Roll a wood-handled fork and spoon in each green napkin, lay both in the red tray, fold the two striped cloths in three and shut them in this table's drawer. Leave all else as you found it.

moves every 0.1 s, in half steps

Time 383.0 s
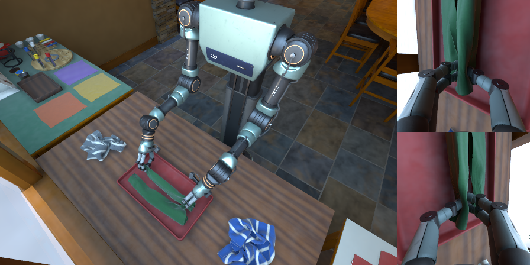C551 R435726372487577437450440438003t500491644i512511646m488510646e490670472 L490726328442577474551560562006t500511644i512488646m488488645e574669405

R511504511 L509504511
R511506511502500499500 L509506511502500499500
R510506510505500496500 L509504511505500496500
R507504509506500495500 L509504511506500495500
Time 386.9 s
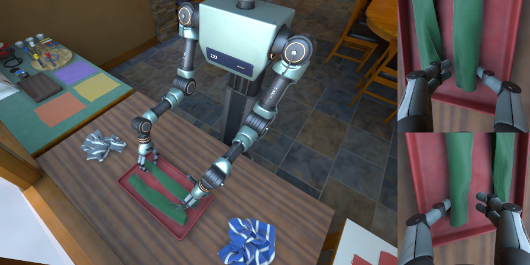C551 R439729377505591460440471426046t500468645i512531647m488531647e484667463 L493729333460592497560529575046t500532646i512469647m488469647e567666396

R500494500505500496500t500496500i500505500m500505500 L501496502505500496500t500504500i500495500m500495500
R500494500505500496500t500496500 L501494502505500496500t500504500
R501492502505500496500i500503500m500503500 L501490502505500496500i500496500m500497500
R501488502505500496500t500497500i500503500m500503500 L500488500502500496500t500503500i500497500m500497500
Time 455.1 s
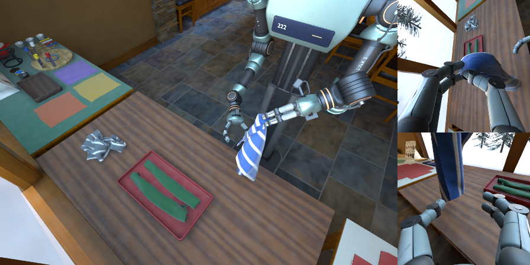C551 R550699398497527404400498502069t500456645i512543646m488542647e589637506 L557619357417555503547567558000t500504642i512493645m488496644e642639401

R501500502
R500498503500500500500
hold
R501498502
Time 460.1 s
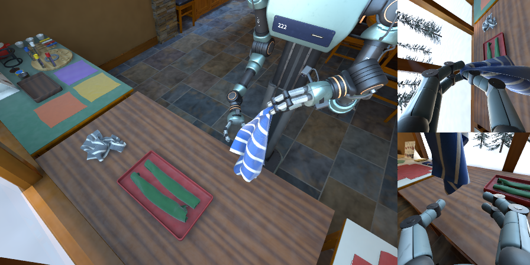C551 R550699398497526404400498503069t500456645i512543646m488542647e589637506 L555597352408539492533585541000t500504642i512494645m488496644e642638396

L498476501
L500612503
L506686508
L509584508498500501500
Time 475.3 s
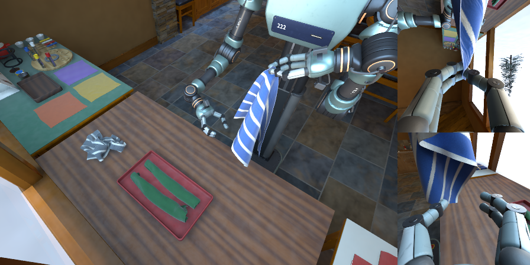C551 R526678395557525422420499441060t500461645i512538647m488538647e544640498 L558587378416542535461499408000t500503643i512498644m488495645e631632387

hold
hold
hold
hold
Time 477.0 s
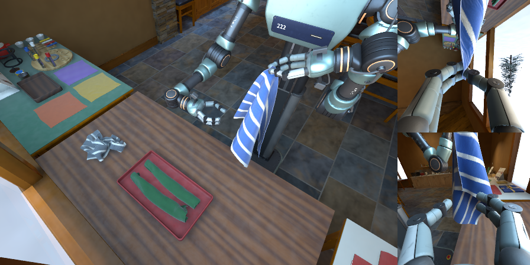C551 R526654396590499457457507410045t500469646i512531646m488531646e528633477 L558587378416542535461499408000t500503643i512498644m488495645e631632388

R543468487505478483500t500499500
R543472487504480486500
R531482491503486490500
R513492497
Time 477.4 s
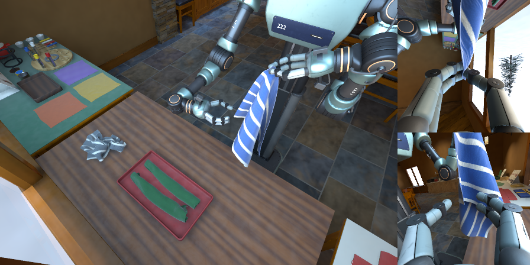C551 R533650394594492467468512406046t500468646i512531646m488531646e530632469 L558587378416542535461499408000t500503643i512498644m488495645e631632388

hold
hold
hold
hold
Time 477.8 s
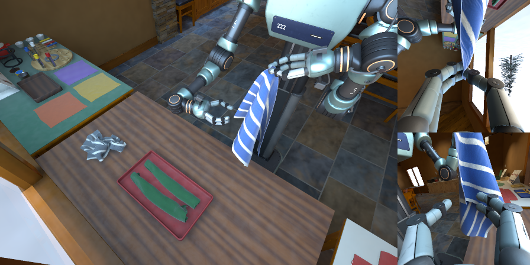C551 R533650394594492467469512406046t500468646i512531646m488531646e530632469 L558587378416542535461499408000t500503643i512498644m488495645e631632388

R502498503
hold
hold
hold
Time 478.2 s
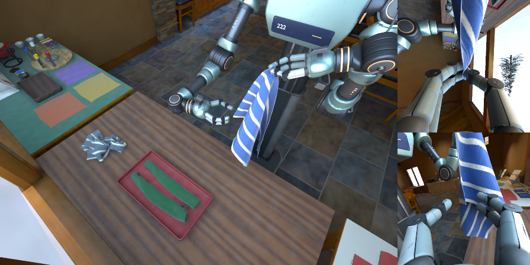C551 R533650394594492467468512406046t500468646i512531646m488531646e530632469 L558587378416542535461499408000t500503643i512498644m488495645e631632388

hold
hold
hold
hold
R515496496t500502500m500499500
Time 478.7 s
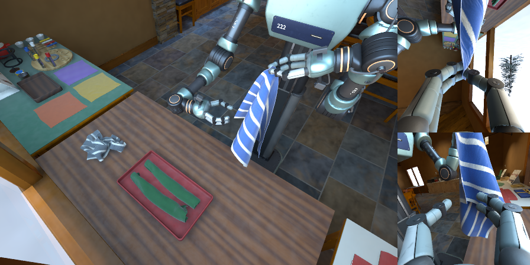C551 R533650394594492467468512406046t500468646i512531646m488531646e530632469 L558587378416542535461499408000t500503643i512498644m488495645e631632388

R527494492501502502500t500506499i500496500m500496500
R534492491t500502500i500499500m500499500
R532492492t500508498i500494499m500494499
R529494492500502500500t500500501i500498500m500498500
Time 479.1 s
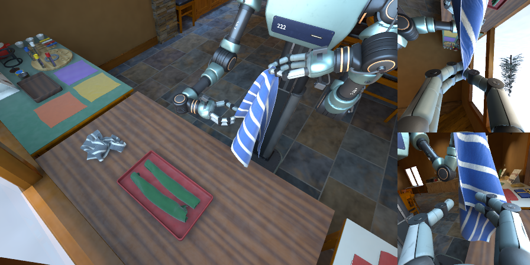C551 R539649392594493466467513406037t500474645i512528646m488527646e535634470 L558587378416542535461499408000t500503643i512498644m488495645e631632388

R527494492t500504500i500497500m500497500
R522496493501502502500t500499501
R519496495501502502500t500505499i500497500m500497500
R513496497t500501500
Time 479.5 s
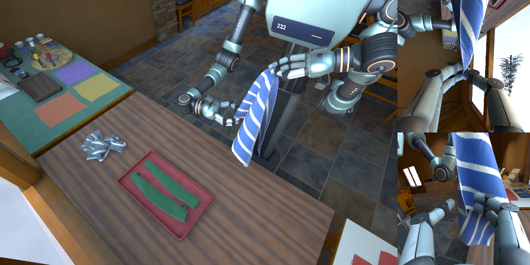C551 R543648390593494465466513407032t500476645i512525646m488525646e538636471 L558587378416542535461499408000t500503643i512498644m488495645e631632388

R510496500500502500500t500504499m500497500
R506498501t500498501m500499501
Ri500500501
hold
Rt500501500i500497501m500498500
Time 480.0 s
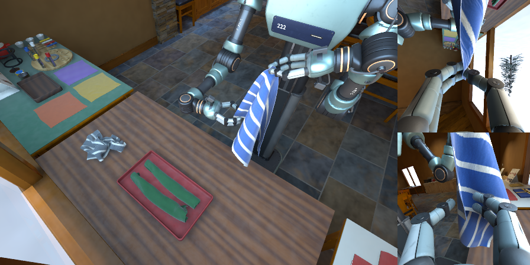C551 R544648390593494464465513407032t500475646i512524647m488524647e539636471 L558587378416542535461499408000t500503643i512498644m488495645e631632388

Rt500504499i500498499m500497499
Rt500504500i500496500m500496500
Rt500505499i500496499m500496499
Rt500511497i500491498m500491498
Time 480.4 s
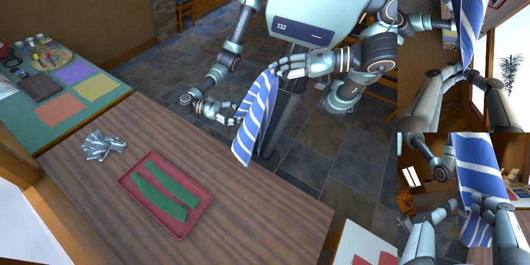C551 R544648390593494464465513407023t500480645i512520646m488519646e539636471 L558587378416542535461499408000t500503643i512498644m488495645e631632388

Rt500502499i500498499m500498499
Rt500500501i500498501m500499501
Rt500499501i500500501m500500501
Rt500500501i500499501
Rt500503499i500498499m500497499
Rt500510496i500492497m500492497
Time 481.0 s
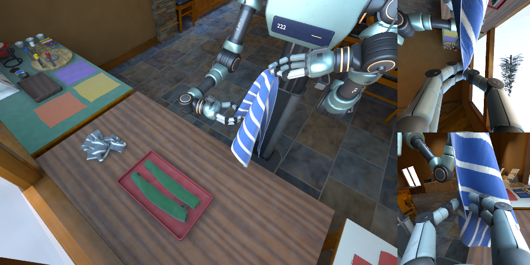C551 R544648390593494464465513407016t500483645i512517646m488516646e539636471 L558587378416542535461499408000t500503643i512498644m488495645e631632388

Rt500502500i500498500m500498500
Rt500506498i500495499m500495499
Rt500495503i500503502m500504502
Rt500498502i500500501m500500501
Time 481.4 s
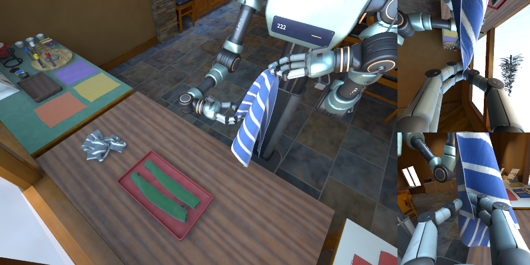C551 R544648390593494464465513407006t500489643i512512645m488512645e539636471 L558587378416542535461499408000t500503643i512498644m488495645e631632388

Rt500500501i500499500m500499500
Rt500502501i500498501m500498501
Rt500503499i500497499m500498499
Rt500510496i500492497m500492497
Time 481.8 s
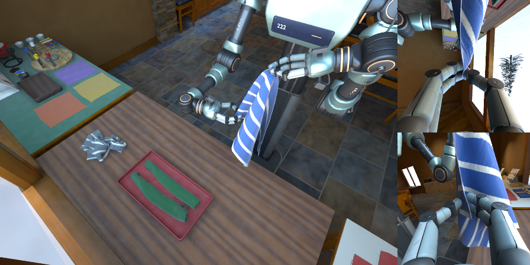C551 R544648390593494464465513407007t500488645i512512646m488512646e539636471 L558587378416542535461499408000t500503643i512498644m488495645e631632388

Rt500503499i500498499m500498499
Rt500507497i500494498m500494498
Rt500512494i500491496m500491496
Rt500515492i500488495m500488495
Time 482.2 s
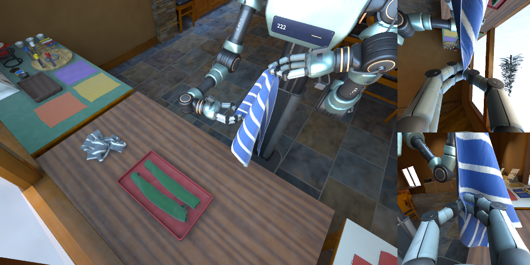C551 R544648390593494464465513407000t500494643i512507644m488506644e539636471 L558587378416542535461499408000t500503643i512498644m488495645e631632388

Rm500489495
Ri500488495
Rt500513493
hold
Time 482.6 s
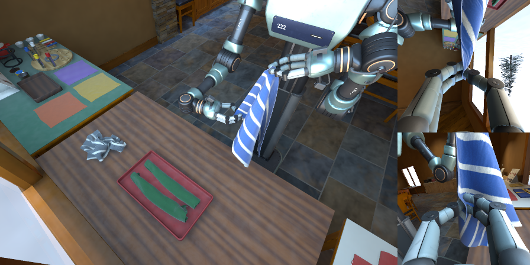C551 R544648390593494464465513407000t500496642i512506644m488505644e539636471 L558587378416542535461499408000t500503643i512498644m488495645e631632388

hold
hold
hold
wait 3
R490488510498506514500 L512504493492500499500
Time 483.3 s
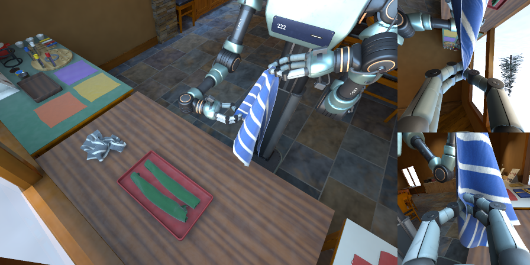C551 R544648390593494464465513407000t500496642i512506644m488505644e539636471 L558587378416542535461499408000t500503643i512498644m488495645e631632388

R476476519497512528500 L523512484485498497500
R470470524496516537500 L530518479481498495500
R473470524496516537500 L528520481482500496500
R476472521496516534500m500489496 L526520482482500496500
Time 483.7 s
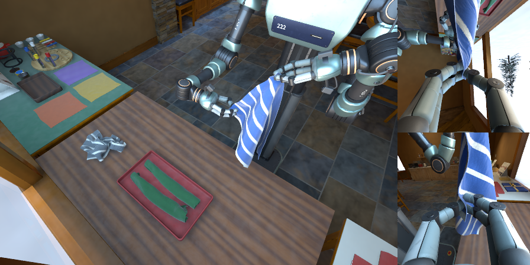C551 R538644394588513455455502411000t500496642i512506645m488505644e538638481 L563591373417548529461489408000t500503643i512498644m488495645e640632383

R476474519496516534500 L524522481482498496500
R477474516496514534500 L522522483482498496500
R480474516496514534500t500514493i500488495 L520526484481498495500
R484474515496514534500 L520526487482500494500
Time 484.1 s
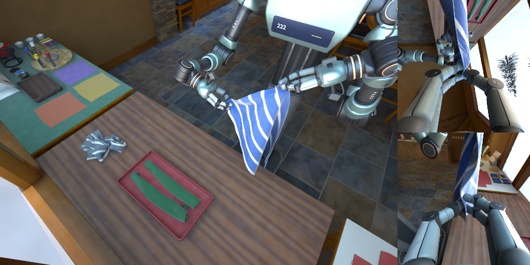C551 R533639397577533446447487416000t500496642i512506645m488505644e534638490 L567596369418553522462479410000t500503643i512498644m488495645e648633381

R488474514496516534500m500489495 L517524489483500495500
R489472511495514532500t500515492i500487494 L517526489482498496500
R490474510496514531500 L514528489483498498500
R492476509497512528500 L514530489485498497500
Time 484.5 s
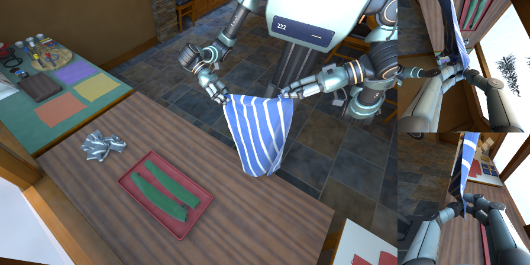C551 R530635398564546438443474422000t500496643i512506645m488505645e532637498 L570601367420557515462470412000t500503643i512498644m488495645e654634382

R492476509497512528500 L513532490486500496500
R493476508497512528500 L514534492485500497500
R493476508497514528500 L512534493485498497500
R495478507497514528500 L512536493485498497500
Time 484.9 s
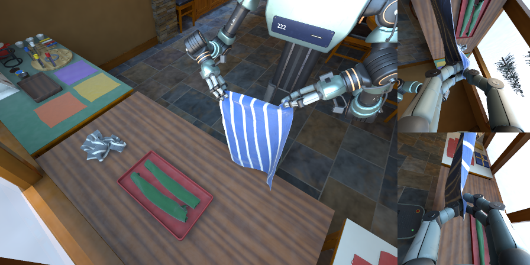C551 R527630400545557431443459429000t500496643i512507645m488505645e532636502 L572609364421561508462461416000t500503643i512498644m488495645e660636387

R496478508498512530500 L511536494485500497500
R498478507498512530500m500488494 L511540494485500497500
R498478504497512528500 L508540494485498497500
R500480503497514528500 L506542495486498496500
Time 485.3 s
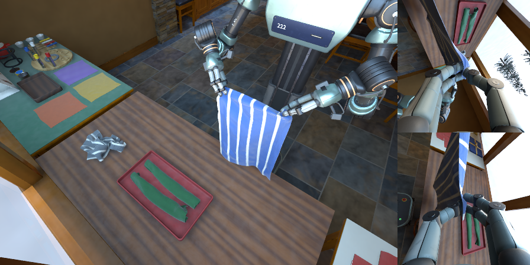C551 R526626400526563427447446435000t500496643i512507645m488505645e536638501 L574618362423563501461454420000t500503643i512498644m488495645e663638394

R501480504497512528500 L506538498486498496500t500485491
R502486503499508518500 L504524499490498497500
hold
hold
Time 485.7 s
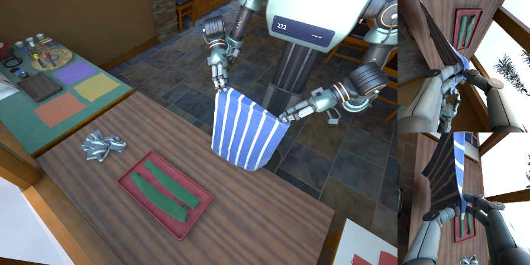C551 R526624401513565425451439438000t500496643i512507645m488505645e544641496 L574623362424564496461449423000t500503643i512498644m488495645e662640401

L503498500
hold
hold
hold
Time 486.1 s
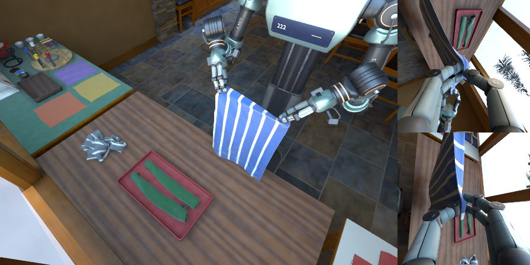C551 R526624400513565425451439438000t500496643i512507645m488505645e544641495 L574623362424565496461449423000t500503643i512498644m488495645e663640401

hold
hold
hold
hold
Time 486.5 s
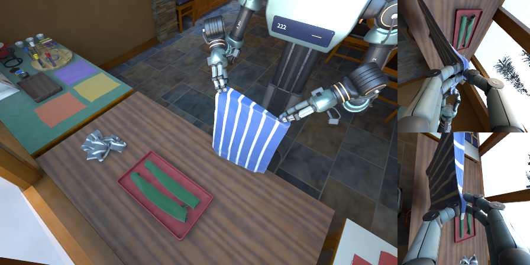C551 R526624401513565425451439438000t500496643i512507645m488505645e544641495 L574623362424565496461449423000t500503643i512498644m488495645e663640401

hold
hold
hold
hold
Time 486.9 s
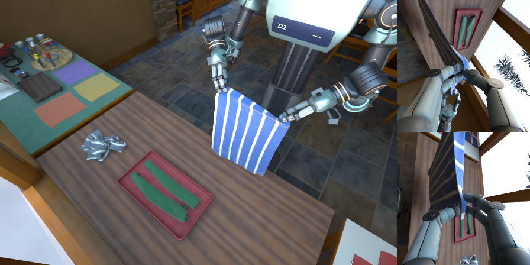C551 R526624401513565425451439438000t500496643i512507645m488505645e544641495 L574623362424565496461449423000t500503643i512498644m488495645e663640401

hold
hold
hold
hold
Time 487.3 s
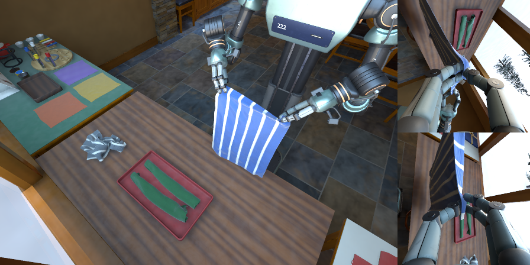C551 R526624400513565425451439438000t500496643i512507645m488505645e544641495 L574623362424565496461449423000t500503643i512498644m488495645e663640401

hold
hold
hold
hold
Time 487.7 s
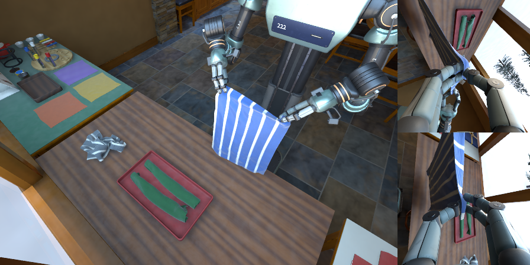C551 R526624401513565425451439438000t500496643i512507645m488505645e544641495 L574623362424565496461449423000t500503643i512498644m488495645e663640401

hold
hold
hold
hold
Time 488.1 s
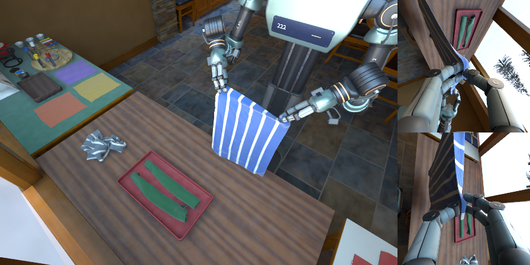C551 R526624400513565425451439438000t500496643i512507645m488505645e544641495 L574623362424565496461449423000t500503643i512498644m488495645e663640401

hold
hold
hold
hold
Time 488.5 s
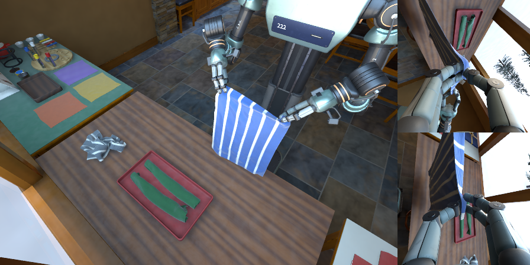C551 R526624401513565425451439438000t500496643i512507645m488505645e544641495 L574623362424565496461449423000t500503643i512498644m488495645e663640401

hold
hold
hold
R512498519502498493500 L514498514506502498500
R523500533506496488500 L525498529512504496500
